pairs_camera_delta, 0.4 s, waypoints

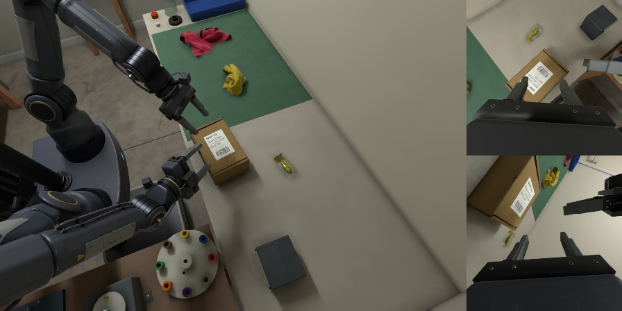R -93 6 682, 51 -57 64, -29 -82 -50, 66. L -107 -107 726, 57 57 60, -38 82 -42, 66. Base. Camera 820, -4 -47 -88

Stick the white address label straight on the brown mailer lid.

done
